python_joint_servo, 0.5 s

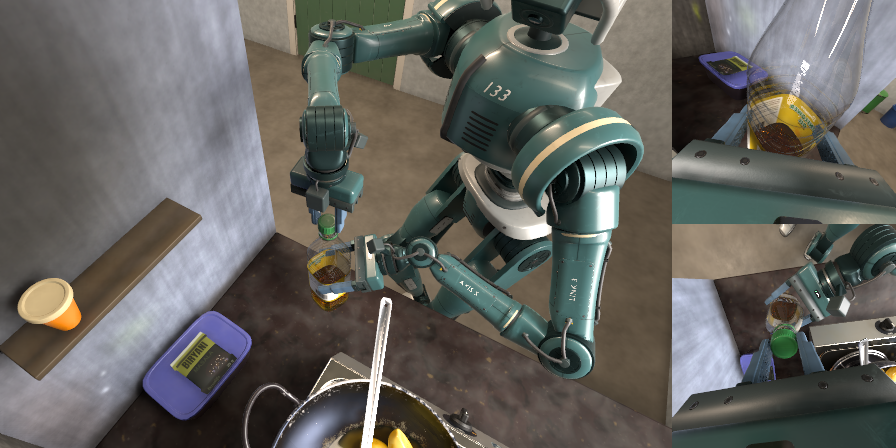R joints 95 -9 -82 69 -87 99 -153, 432 123 317, -2 1 -100, -77 63 2, 35. L joints 1 39 -45 127 -27 -48 -120, 437 122 146, 91 -24 -35, -26 -97 0, 81. Torso joints 412. Camera 544 565 896, -17 -59 -79, -97 26 2
right.servo_j([1.662, -0.149, -1.424, 1.197, -1.518, 1.723, -2.668])
right.gripper.move(0.035)
left.servo_j([0.022, 0.682, -0.779, 2.213, -0.464, -0.837, -2.100])
left.gripper.move(0.081)
torso.move(0.412)

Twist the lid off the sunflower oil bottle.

right.servo_j([1.684, -0.136, -1.407, 1.199, -1.503, 1.745, -2.668])
right.gripper.move(0.028)
left.servo_j([0.018, 0.680, -0.778, 2.215, -0.475, -0.835, -2.098])
left.gripper.move(0.073)
